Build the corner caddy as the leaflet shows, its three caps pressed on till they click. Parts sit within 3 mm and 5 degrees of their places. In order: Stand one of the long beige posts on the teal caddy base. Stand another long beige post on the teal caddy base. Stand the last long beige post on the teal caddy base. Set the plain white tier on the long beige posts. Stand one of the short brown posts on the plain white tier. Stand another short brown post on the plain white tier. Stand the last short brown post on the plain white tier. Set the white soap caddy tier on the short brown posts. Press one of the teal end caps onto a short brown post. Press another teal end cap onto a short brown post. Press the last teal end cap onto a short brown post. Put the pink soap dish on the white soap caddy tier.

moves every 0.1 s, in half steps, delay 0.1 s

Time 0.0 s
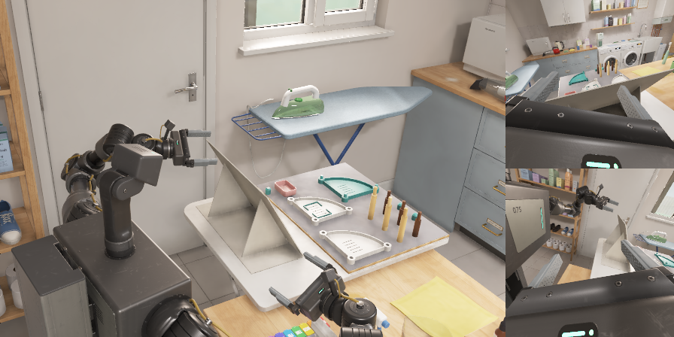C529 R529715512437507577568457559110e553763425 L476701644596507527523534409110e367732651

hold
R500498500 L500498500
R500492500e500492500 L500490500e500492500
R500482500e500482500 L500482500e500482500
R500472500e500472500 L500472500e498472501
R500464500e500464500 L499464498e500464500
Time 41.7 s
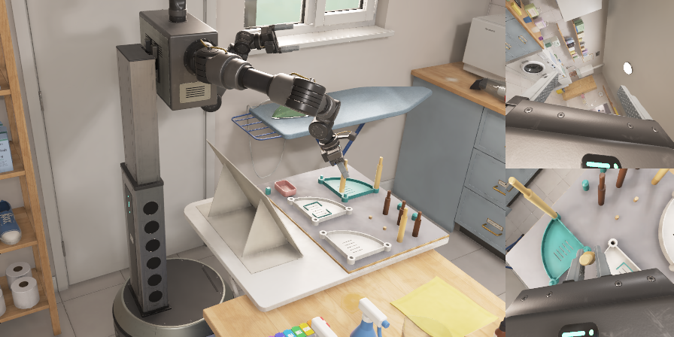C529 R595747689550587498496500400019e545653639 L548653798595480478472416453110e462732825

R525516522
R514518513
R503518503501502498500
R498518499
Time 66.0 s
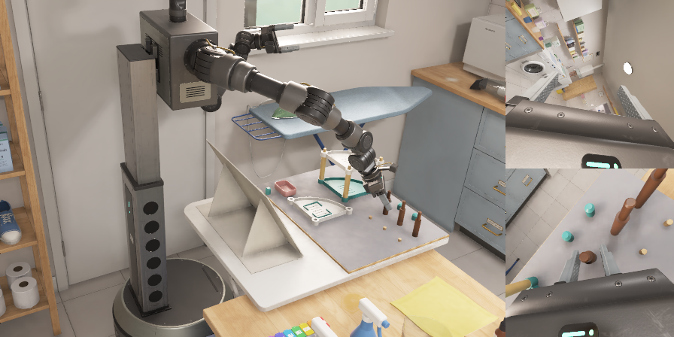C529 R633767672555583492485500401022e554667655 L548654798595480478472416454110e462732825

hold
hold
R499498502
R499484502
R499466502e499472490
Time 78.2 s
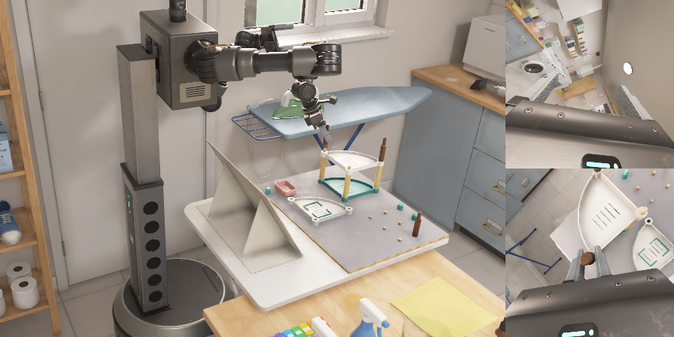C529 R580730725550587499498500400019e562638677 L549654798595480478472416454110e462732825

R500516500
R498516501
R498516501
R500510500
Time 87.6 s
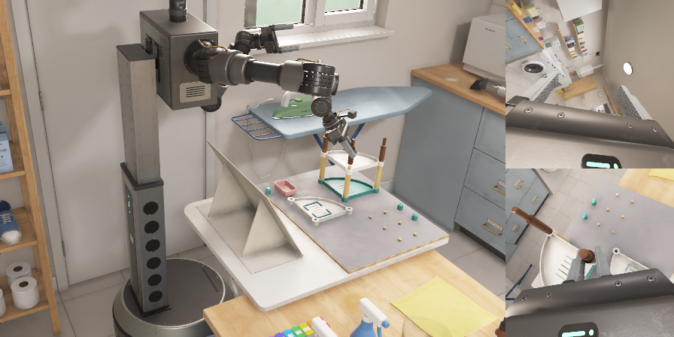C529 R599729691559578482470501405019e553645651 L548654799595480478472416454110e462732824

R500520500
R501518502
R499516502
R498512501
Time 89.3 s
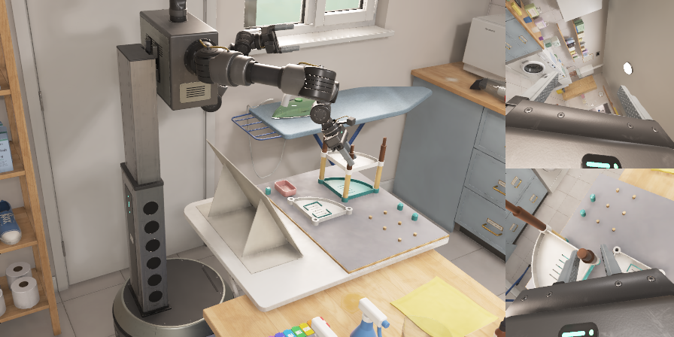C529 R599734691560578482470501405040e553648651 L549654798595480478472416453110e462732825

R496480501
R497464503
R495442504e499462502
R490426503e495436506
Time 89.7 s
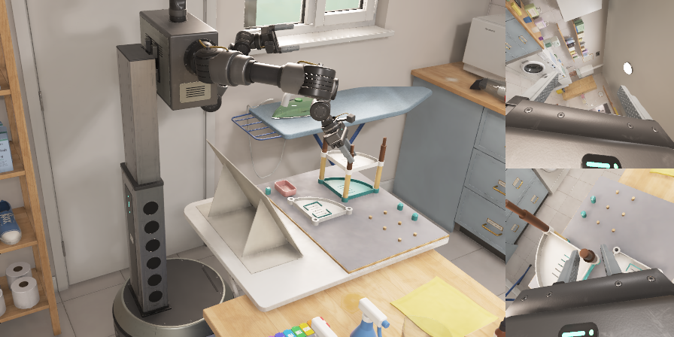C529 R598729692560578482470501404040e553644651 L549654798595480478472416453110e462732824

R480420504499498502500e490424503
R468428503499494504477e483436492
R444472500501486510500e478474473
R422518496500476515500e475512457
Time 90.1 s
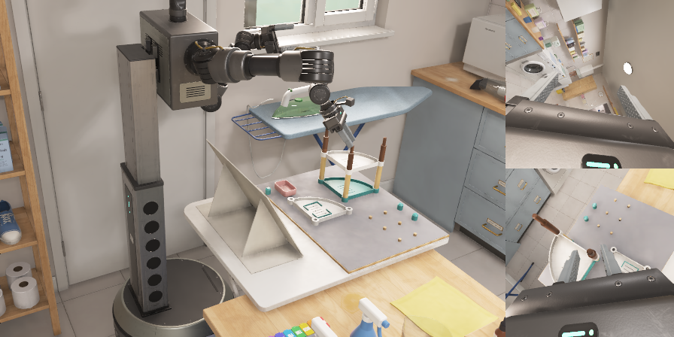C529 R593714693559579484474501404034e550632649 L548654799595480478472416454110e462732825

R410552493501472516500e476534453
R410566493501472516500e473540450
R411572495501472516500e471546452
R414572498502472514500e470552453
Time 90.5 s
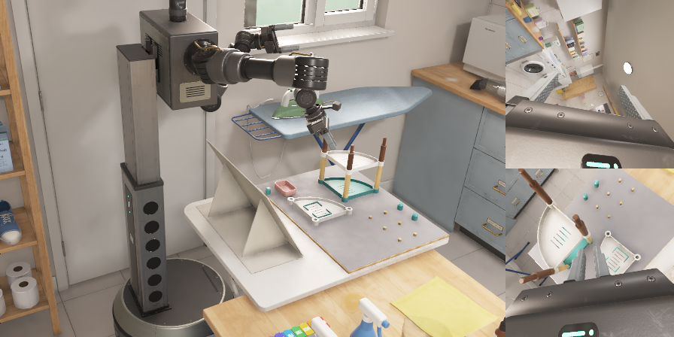C529 R575725691552585495492499400017e545640639 L548654798595480478472416453110e462732825

R422580498502474514500e470562453
R437588498501480512500e469574459
R460600497502488508500e473574470
R480604497501494504500
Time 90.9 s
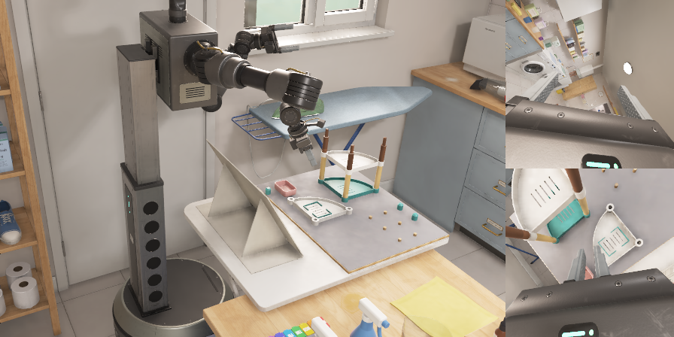C529 R561742690544590503509500400017e540653632 L548653798595480478472416453110e462732825

R493600498
R498588501
R500566500
R502544499
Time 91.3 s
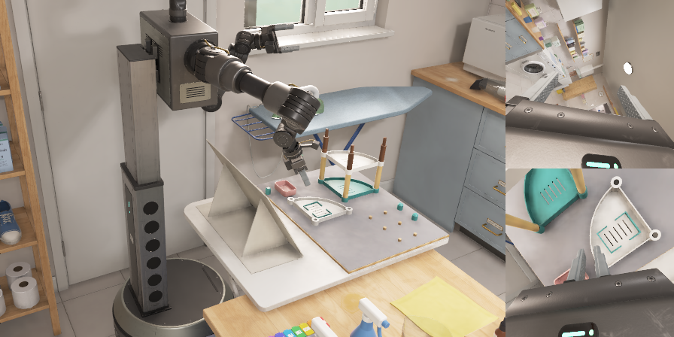C529 R559761690543590504510499401017e539663633 L549654798596480478472416454110e462732825

R502520499
hold
hold
hold
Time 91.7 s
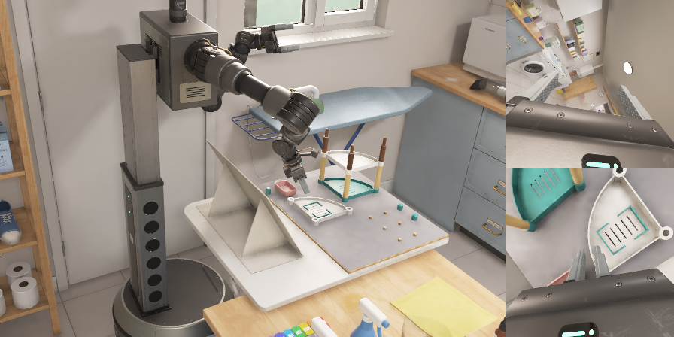C529 R559765690543590504510500401017e539664632 L548654798595480478472416453110e462732825

R503512503
R505524503
R505530503500498500500
R507528502
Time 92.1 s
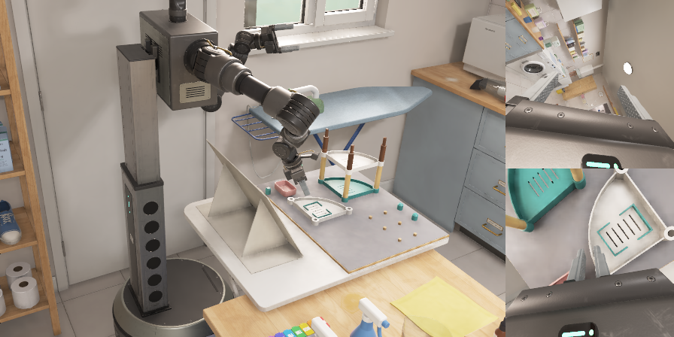C529 R560769690543590505511500401017e540666634 L548654798595480478472416454110e462732825

R502526501
R500520500
hold
R500504500
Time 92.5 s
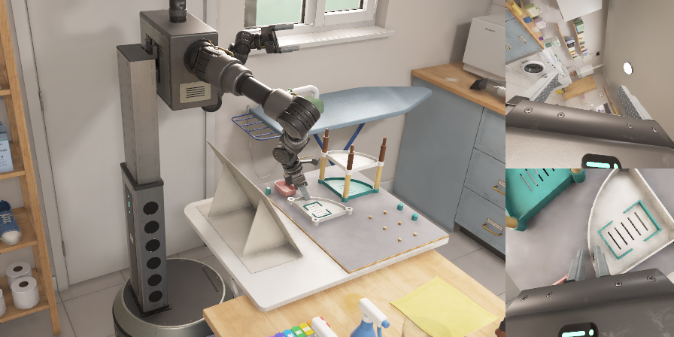C529 R561773690543590505511500401017e540668635 L548654798595480478472416454110e462732825

hold
R500500500500500500483
hold
hold
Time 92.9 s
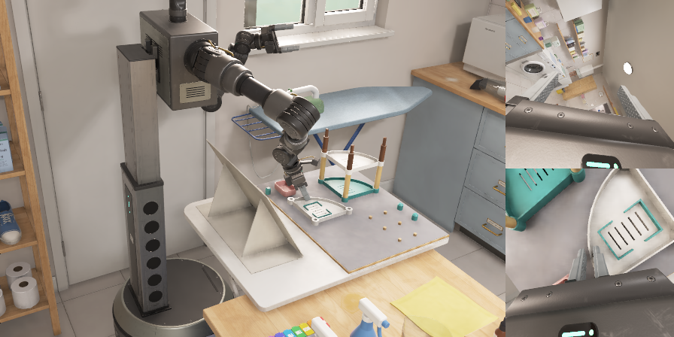C529 R561773690543590505511500401003e540669635 L548654798595480478472416453110e462732825

hold
R500496500
R500482500
R502464499
R510438499499502498500
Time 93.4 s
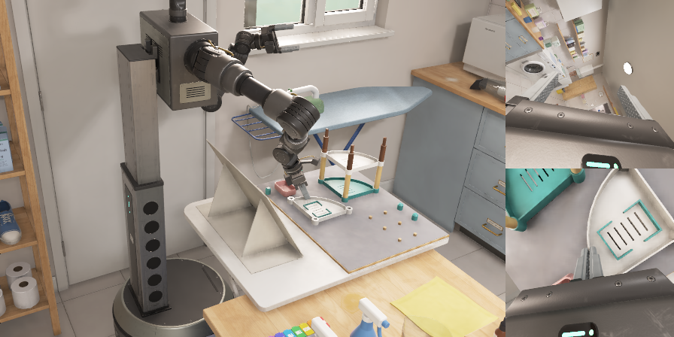C529 R561771690543590505511500401003e539667634 L549654798595480478472416454110e462732825

R520418496
R533408492500504500500
R545402489500506500500
R550402487498506501500
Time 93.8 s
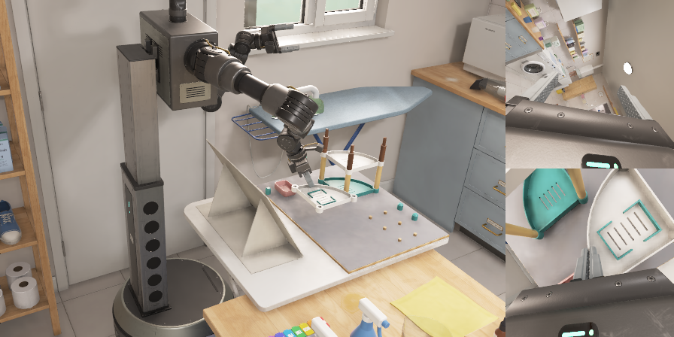C529 R567752689544590505509501400003e537658630 L548654798595480478472416454110e462732825

R552402487498506501500
R552402487498508501500
R552400487e499460498
R552400491498506501500e504458505
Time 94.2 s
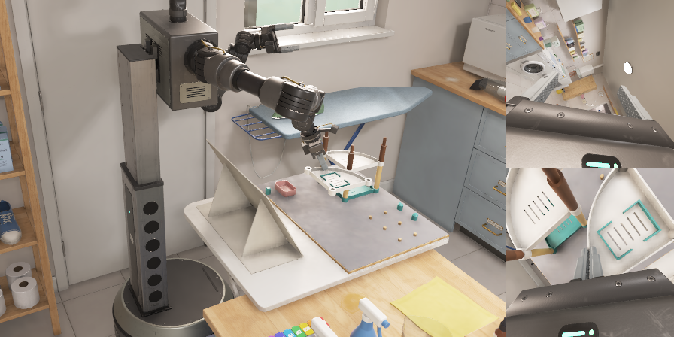C529 R576735687543590503505501400003e535650628 L548654798595480478472416454110e462732825

R549400496
R545404512499500498500
R541412534499494498500e524444531
R537436564e544430558
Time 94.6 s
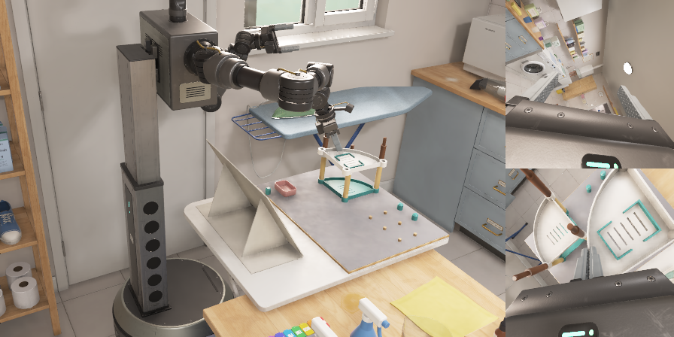C529 R586715687543590503504501400003e538642631 L548654798595480478472416454110e462732825

R535460590498494499500e557424581
R531482606e563442596
R530490610499496498500e559456602
R527498607
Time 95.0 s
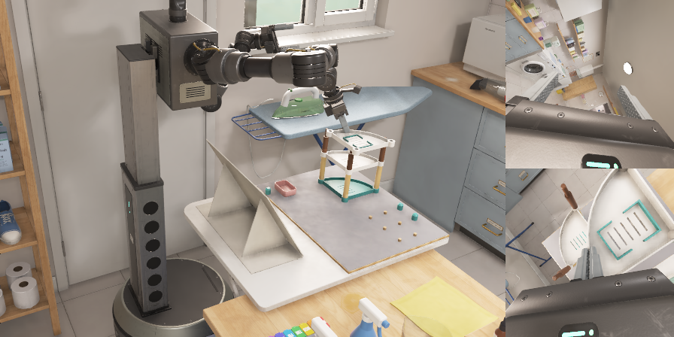C529 R592708706543590503507500400003e550629650 L548653799596480478472416454110e462732824

R526496605
R525496599500498500500
R522498589
R516510562
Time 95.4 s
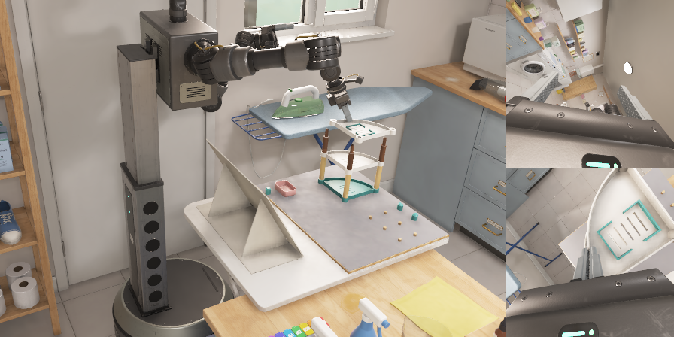C529 R598707729543590504509500400003e558626670 L548654798596480478472416453110e462732824

R508518533499498498500
R501514512
hold
R499500498
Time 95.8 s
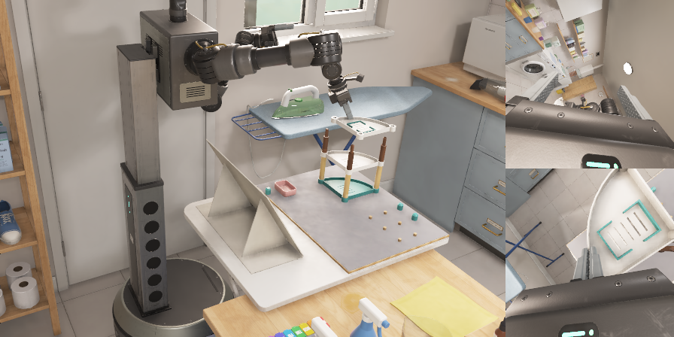C529 R599710733544590504509500400003e559628675 L549654799595480478472416454110e462732825

hold
R498500501500500500500
hold
R500498500
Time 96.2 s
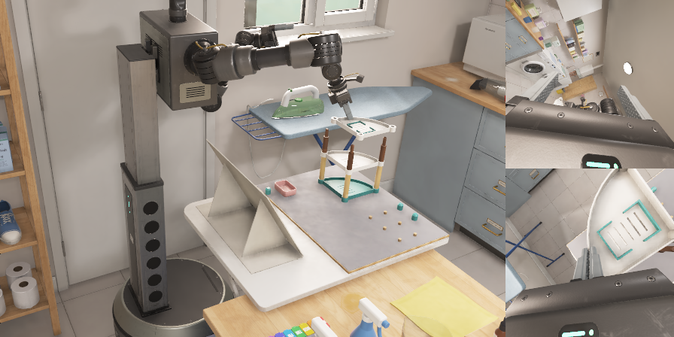C529 R599710733544590504509500400003e559628674 L548654799595480478472416454110e462732825

R492500494
R477504486498500501500
R468508482
R470514484498500499500
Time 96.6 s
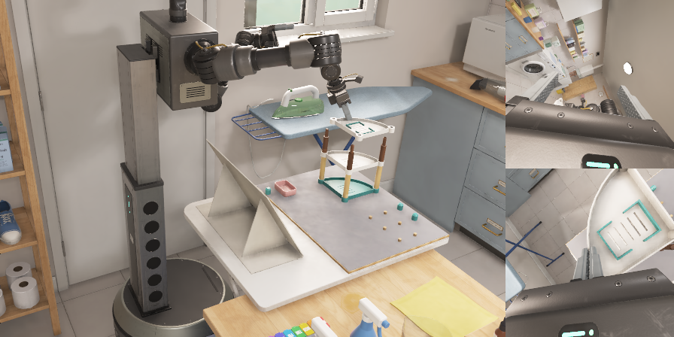C529 R596711731543590504509500400003e559628672 L549654798595480478472416454110e462732825

R478518488e499500498
R490520493498500501500
R498518499
R500522500
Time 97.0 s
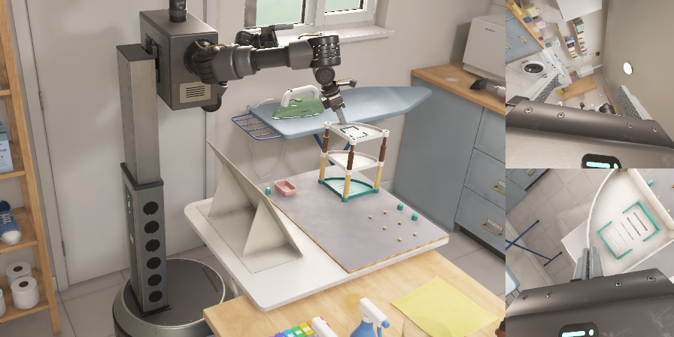C529 R593715729544590503510499400003e559629672 L548653798595480478472416453110e462732825

R501524502
R500528500
R498528501
R498526501
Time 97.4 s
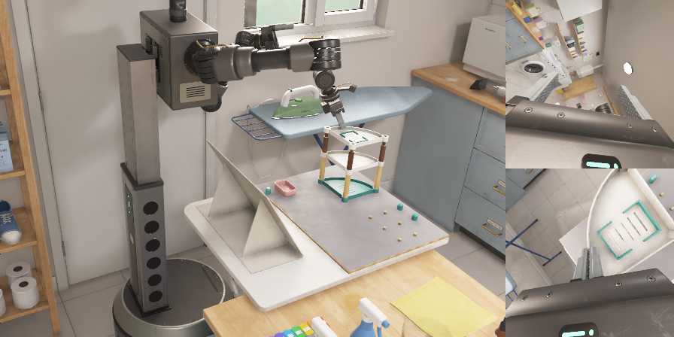C529 R593720729543590503509499400003e560633673 L548654798595480478472416454110e462732824

R498518501
R500508500
hold
hold
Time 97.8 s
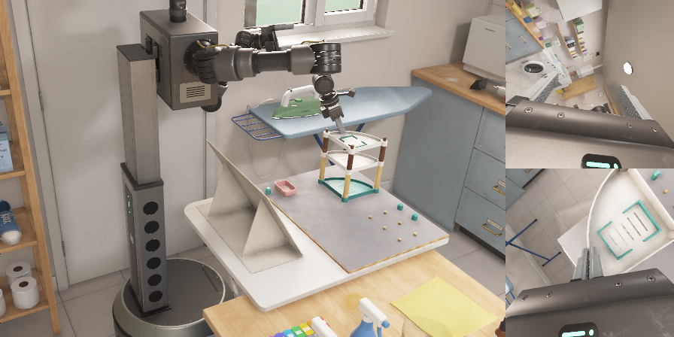C529 R593723729543590503509499400003e561634673 L548653798595480478472416454110e462732824

R500502500500500500512
hold
hold
hold
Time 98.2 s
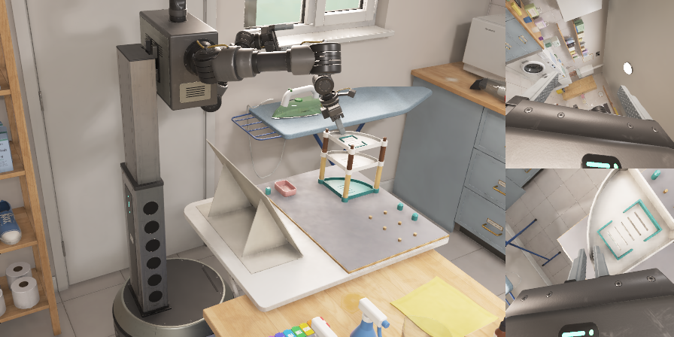C529 R593724729543590503509499400015e561635673 L548654798595480478472416454110e462732824

R498488501
R498472501
R493448498499496498529
R486424494501490498500
R469430486501482496500
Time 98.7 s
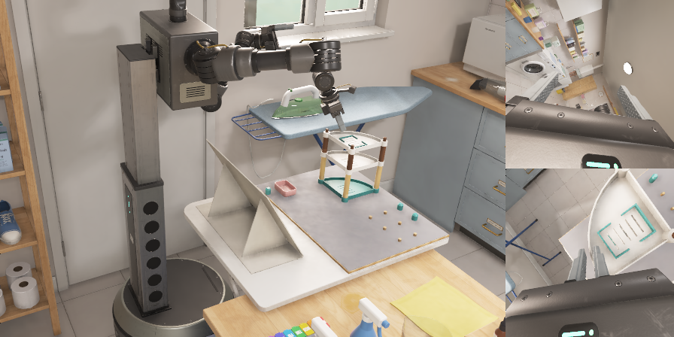C529 R592716729544590504512498401023e559629670 L549654798595480478472416454110e462732825

R452462477502472493500
R439514470502464493500e474520424
R438558466503464495500e476548424
R438584466503466495500e477570428
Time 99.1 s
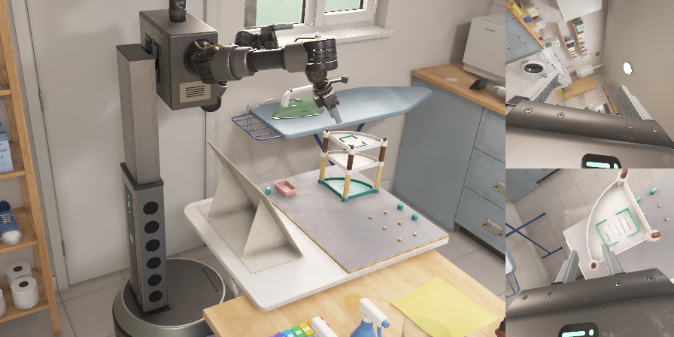C529 R582712724546587515532499405044e554632656 L548653798595480478472416454110e462732825

R437590470503468495500e469578424
R433590471505468494500
R427586471505468494500
R423580470505468494500
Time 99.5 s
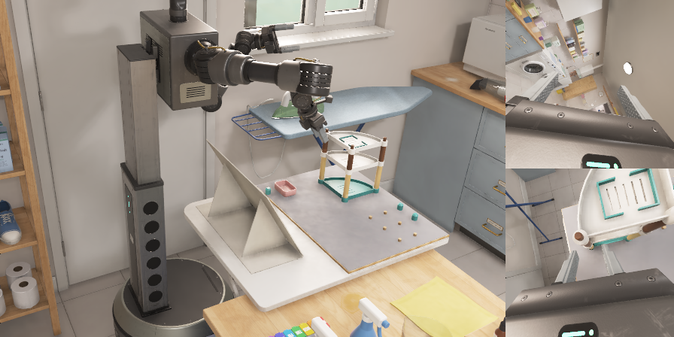C529 R569730718544585527552499415044e546649640 L549654799595480478472416454110e462732825

R420576469505468496500
R416574470507468496500
R416572470507468496500
R414570471507468494500
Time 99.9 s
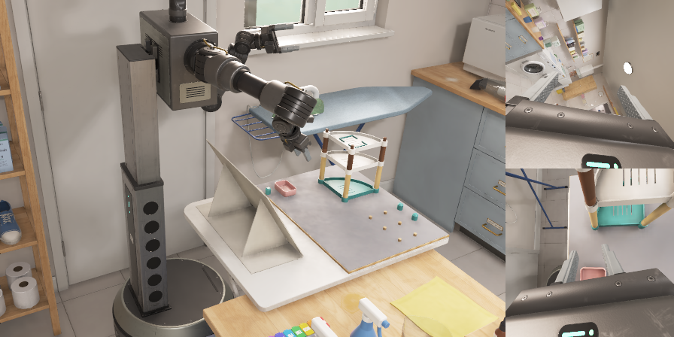C529 R552746712539583539570500429044e530661624 L548654798595480478472416453110e462732825

R414568469507468494500
R416562468507470494500
R416556468507470496500
R427546471505474496500
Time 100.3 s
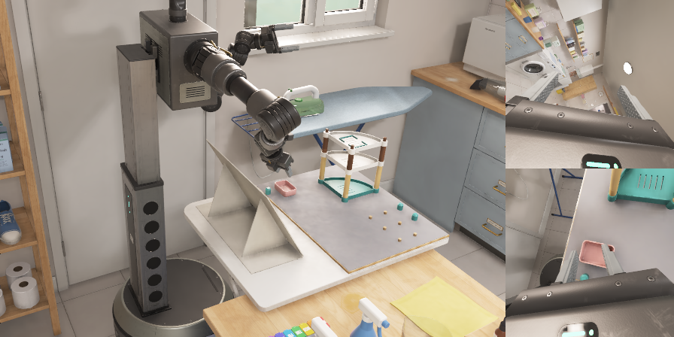C529 R535760705533580550584500445044e523666619 L548653798595480478472416454110e462732825

R446530480503482497500e483514490
R466516489502490499500e486510494
Re488504493
hold
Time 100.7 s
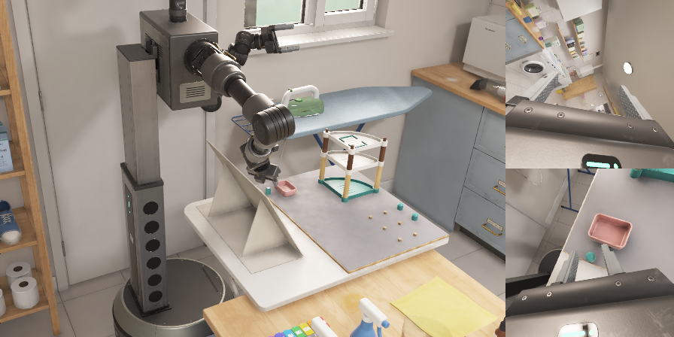C529 R525765701528579555589500455044e520668618 L548653798595480478472416454110e462732824

R500500500
hold
hold
hold
R500512500
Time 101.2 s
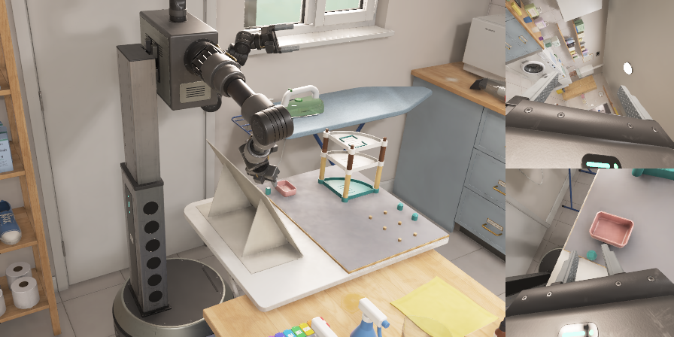C529 R525765701528579555589500455044e519668617 L548654798595480478472416454110e462732824

R500526500
R499532502502498499500
R498530501
R500526500
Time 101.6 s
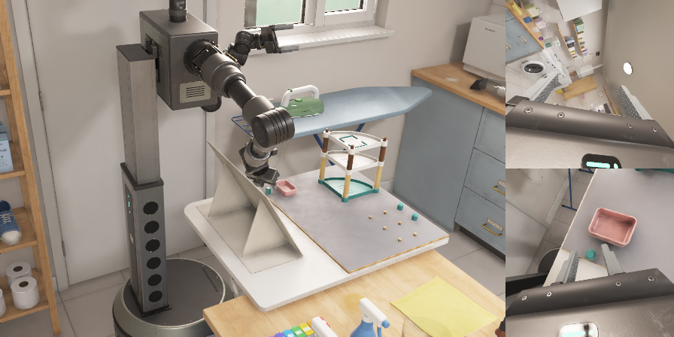C529 R525771701527578556590500456044e521672619 L548654798595480478472416454110e462732825

R500522500e512516511
R498512501e512510511
Re506502505
hold
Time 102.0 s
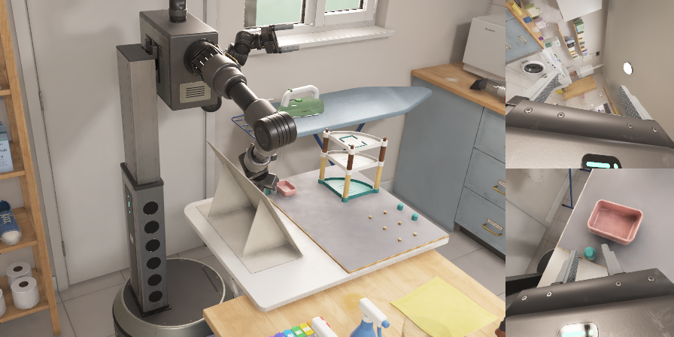C529 R525774701527578556590500456044e523674621 L548653798595480478472416453110e462732825

R500500500500500500460
R500500500500500500460
R500500500500500500460
R500500500500500500460
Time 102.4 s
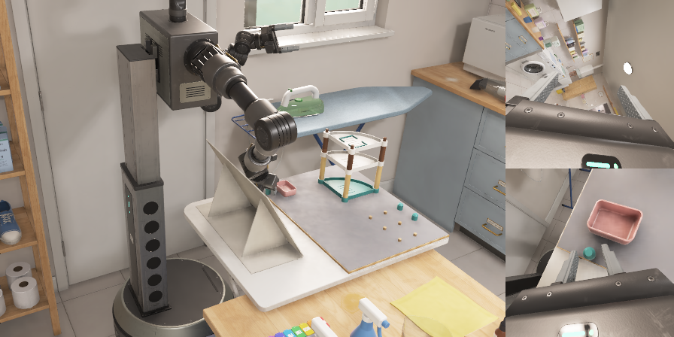C529 R525774701527578556590500456034e523674621 L548654798595480478472416454110e462732824

hold
hold
R498496501
R498480501
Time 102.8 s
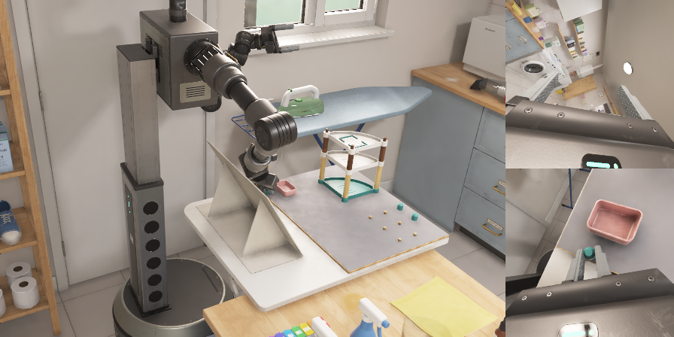C529 R525774701527578556590500456020e523674621 L548654798595480478472416454110e462732824

R502462499
R520440498500504500500
R541424498500506500500
R564416498500510500500
